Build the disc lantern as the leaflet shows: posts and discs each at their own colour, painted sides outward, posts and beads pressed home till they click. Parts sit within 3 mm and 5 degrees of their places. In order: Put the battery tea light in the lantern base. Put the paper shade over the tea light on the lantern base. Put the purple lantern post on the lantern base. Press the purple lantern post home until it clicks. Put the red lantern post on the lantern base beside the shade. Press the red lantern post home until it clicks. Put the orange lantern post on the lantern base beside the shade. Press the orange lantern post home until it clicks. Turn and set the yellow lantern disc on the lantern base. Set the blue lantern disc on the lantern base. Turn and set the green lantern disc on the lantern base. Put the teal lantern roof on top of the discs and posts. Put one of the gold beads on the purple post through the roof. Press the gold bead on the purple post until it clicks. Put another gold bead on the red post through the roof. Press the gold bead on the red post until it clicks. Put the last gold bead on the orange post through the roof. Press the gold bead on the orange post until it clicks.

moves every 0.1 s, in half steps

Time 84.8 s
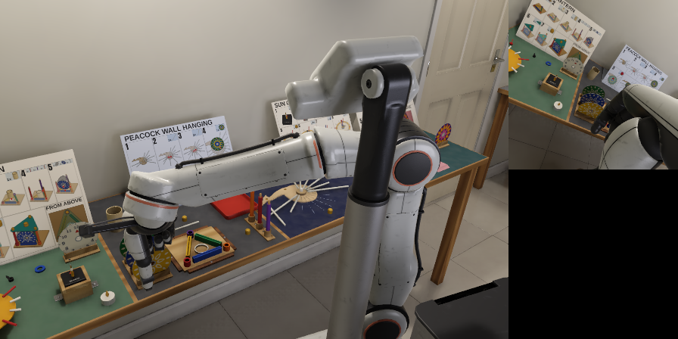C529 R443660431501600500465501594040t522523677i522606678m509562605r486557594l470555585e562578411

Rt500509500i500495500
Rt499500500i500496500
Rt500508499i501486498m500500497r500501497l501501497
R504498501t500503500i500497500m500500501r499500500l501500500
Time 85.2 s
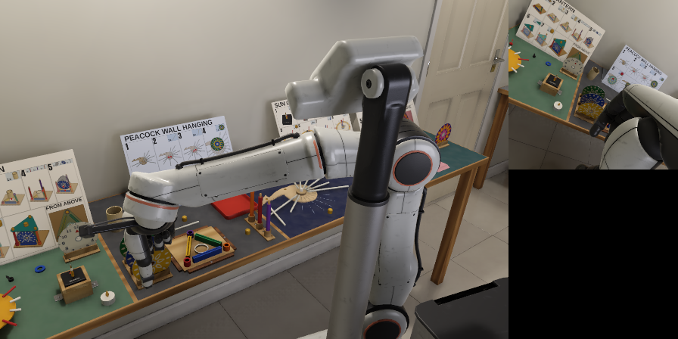C529 R443660431501600500465500594028t521530676i522597677m509561603r486557592l470556583e562578411

Rt500507499i500495499m500501500r499500500l500500499
Rt501513498i501490498m500500497r500500497l500500498
Rt500500501i499503500m500500501r500500501l500500501
Ri499506501m500500502 B501499502
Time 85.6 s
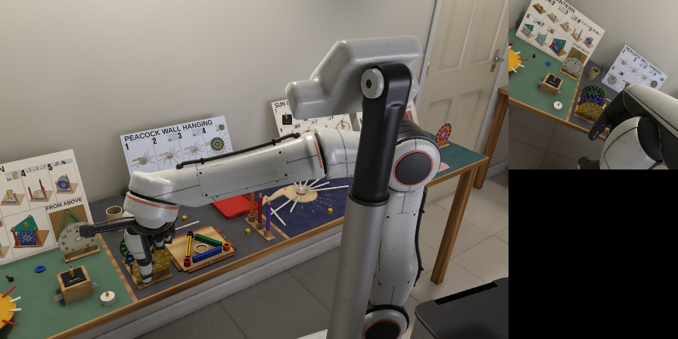C529 R444660431501600500464500593020t522537676i522595677m509561603r486557592l470556584e562578411

Rt499493501r500500503 B509495511
R502498501t500497500 B523489525
B537483540
B545480549
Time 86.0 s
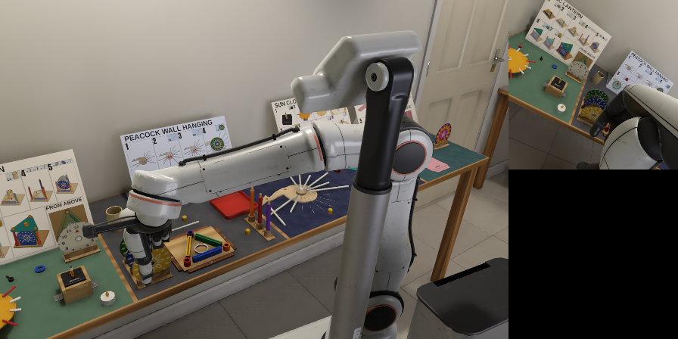C529 R442660432500600500456500590028t521532677i522601678m509562605r486557594l470555585e562578421

B547479552
B541481547
B531485536
B517492520
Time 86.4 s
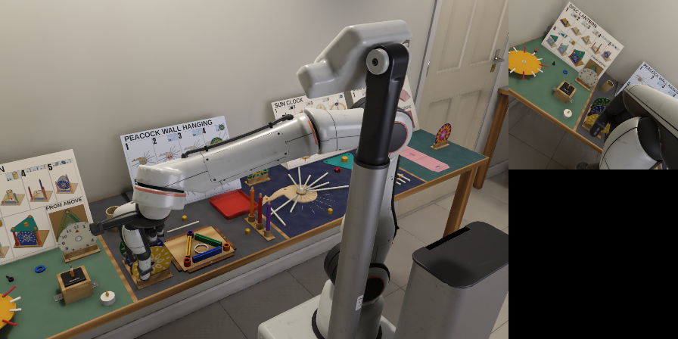C529 R440660434501600500445501584028t521532677i522601678m509562605r486557594l470555585e559578439

hold
hold
hold
hold
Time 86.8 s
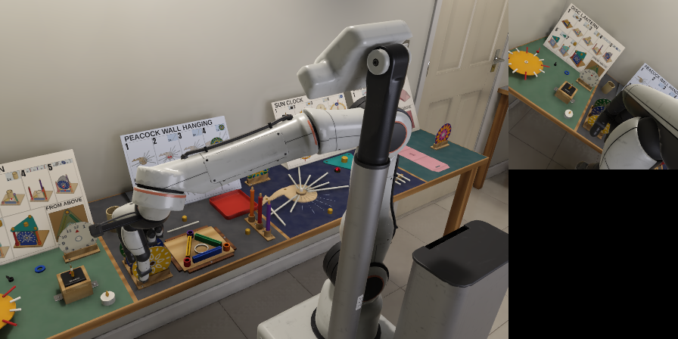C529 R439660433501600500445500584028t521532677i522601678m509562605r486557594l470555585e559578440

R499500504
R488508518500502500500
R472518534500504500500
R457538548500506500500
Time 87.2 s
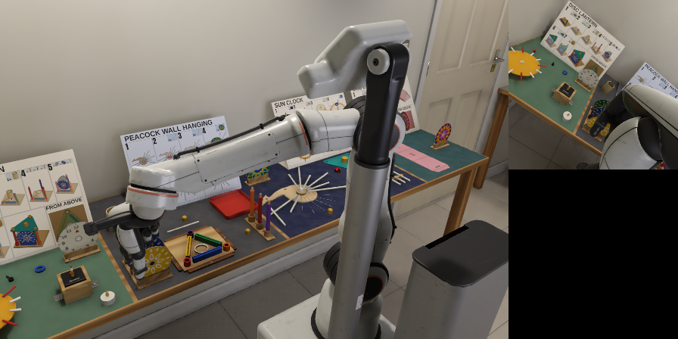C529 R435663438501600500447501585028t521532677i522601678m509562605r486557594l470555585e556579439

R449554557499508502500
R447564560501508503500
R448564562501506503500
R448566562501506503500
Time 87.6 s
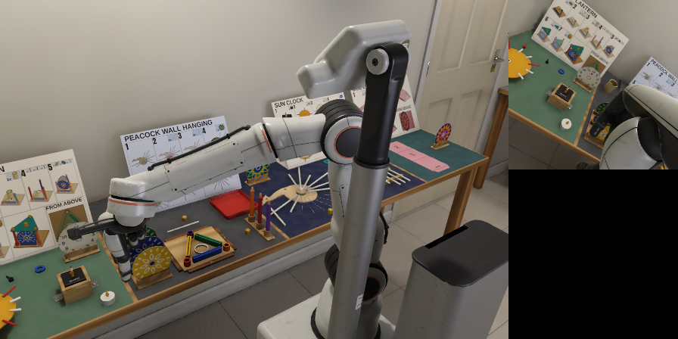C529 R423677451502600499451502587028t521532677i522601678m509562605r486557594l470555585e543580438

R447566560501508503500
R448564559502508504500
R448564559502506504500
R448566559502506504500
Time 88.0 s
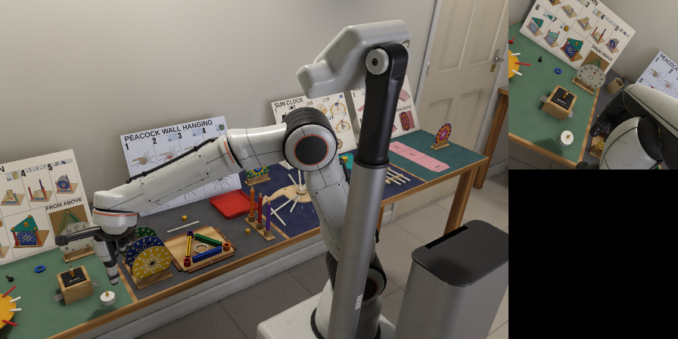C529 R411692464502600499456502590028t521532677i522601678m509562605r486557594l470555585e527585440

R449566557502506504500
R455568552502506504500
R462568545502506504500
R478562526502506504500
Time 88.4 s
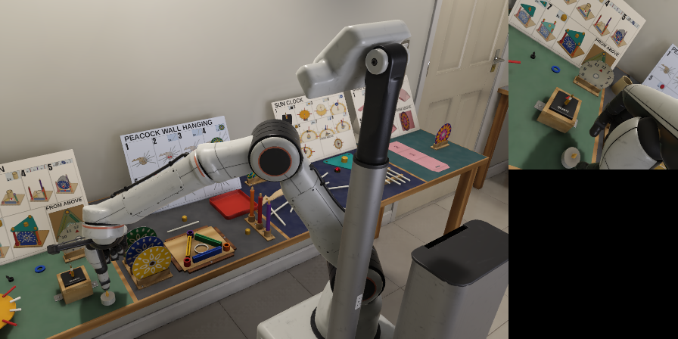C529 R401707474501600499460501591028t521532677i522601678m509562605r486557594l470555585e512593443

R492548509
R501526498
hold
hold
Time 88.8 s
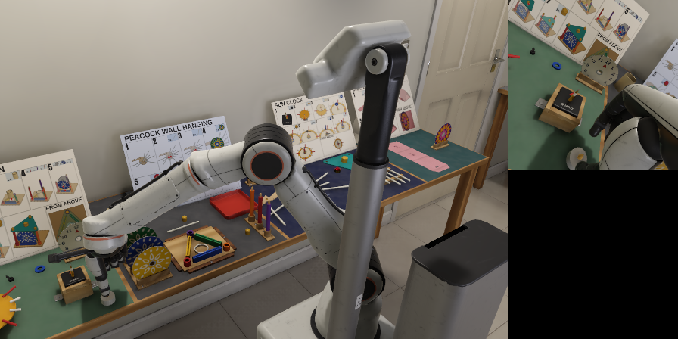C529 R401712475500600500461500592028t521532677i522601678m509562605r486557594l470555585e508596443

R502496501500500500500
R502498501
hold
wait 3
R502496497
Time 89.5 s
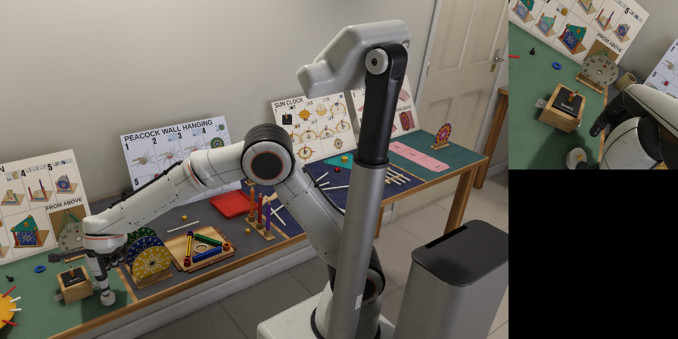C529 R401712475500600500461500592028t521532677i522601678m509562605r486557594l470555585e508596443

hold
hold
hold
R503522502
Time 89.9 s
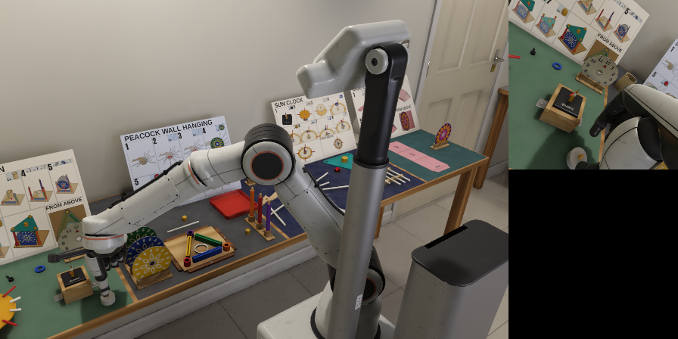C529 R401712474500600500461500592028t521532677i522601678m509562605r486557594l470555585e508595443

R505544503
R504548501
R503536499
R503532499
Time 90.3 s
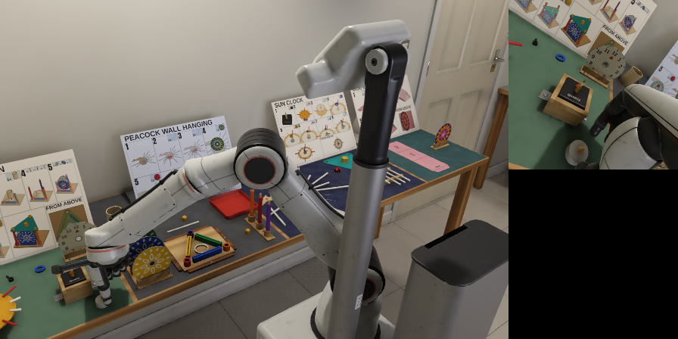C529 R401722475500600500461500592028t521532677i522601678m509562605r486557594l470555585e505598443

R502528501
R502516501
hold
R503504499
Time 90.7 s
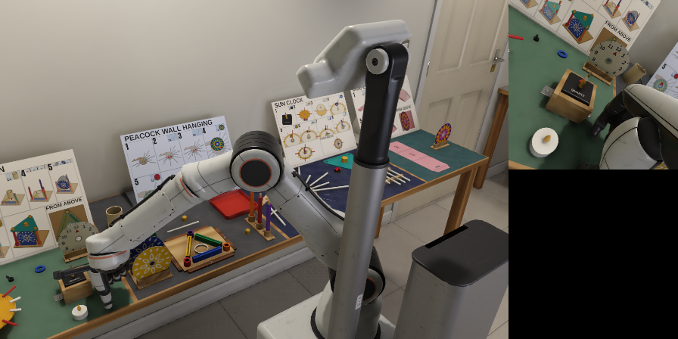C529 R401725475500600500461500592029t521531677i522601678m509562605r486557594l470555585e503600443

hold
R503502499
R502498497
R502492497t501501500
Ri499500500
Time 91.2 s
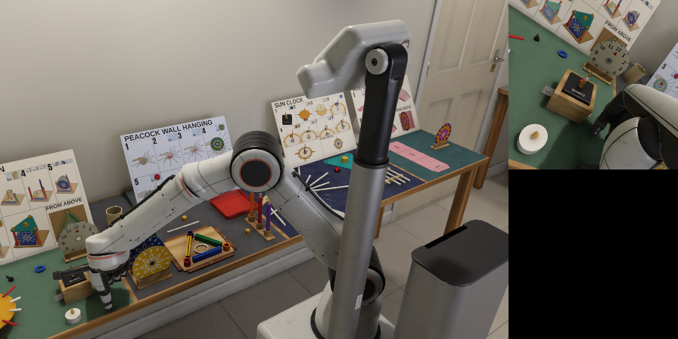C529 R401725474500600500461500592029t521532677i522601678m509562605r486557594l470555585e503600443

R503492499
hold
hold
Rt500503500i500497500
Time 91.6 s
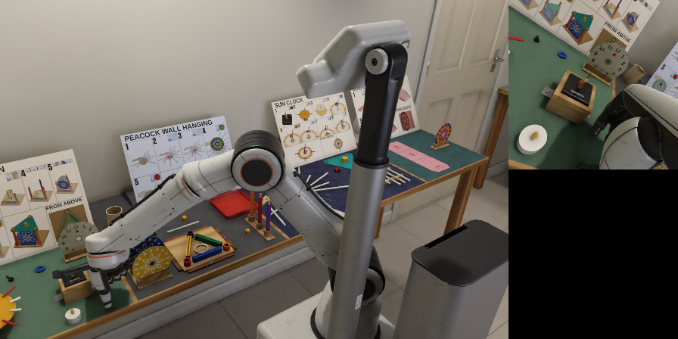C529 R401724474500600500461500592028t522532677i521601678m509562605r486557594l470555585e504599443

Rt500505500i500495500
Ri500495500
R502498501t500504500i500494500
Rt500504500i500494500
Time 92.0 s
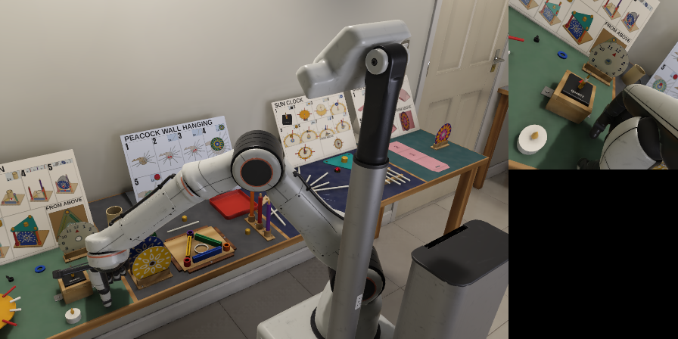C529 R401724475500600500461500592020t522538677i521596678m509562605r486557594l470555585e504599443

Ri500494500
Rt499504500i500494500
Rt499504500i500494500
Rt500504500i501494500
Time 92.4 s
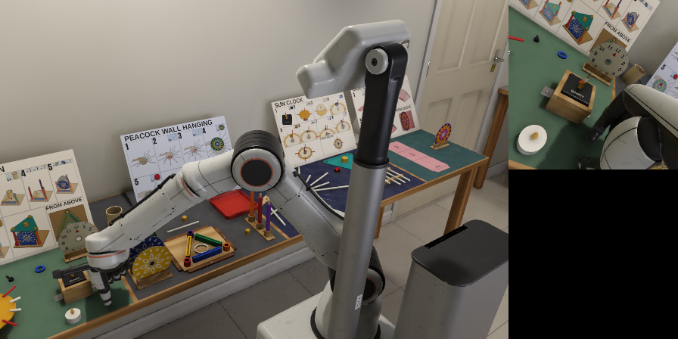C529 R401724475500600500461500592011t521543677i522588678m509562605r486557594l470555585e504599443

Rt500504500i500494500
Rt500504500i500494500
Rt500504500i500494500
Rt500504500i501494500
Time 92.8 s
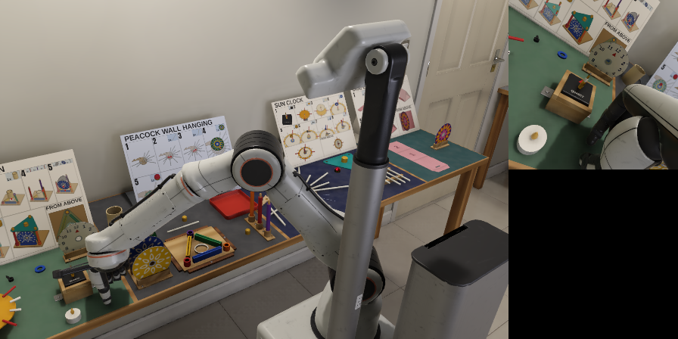C529 R401724475500600500461500592003t521547677i523581679m509562605r486557594l470555585e504599443

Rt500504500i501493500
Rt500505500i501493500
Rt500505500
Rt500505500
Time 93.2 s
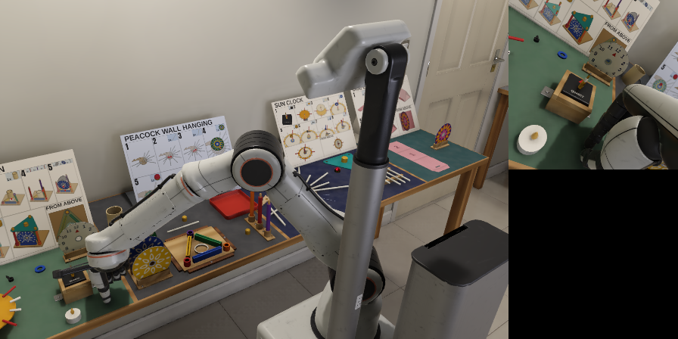C529 R401724475500600500461500592000t522553677i524574679m509562605r486557594l470555585e504599443

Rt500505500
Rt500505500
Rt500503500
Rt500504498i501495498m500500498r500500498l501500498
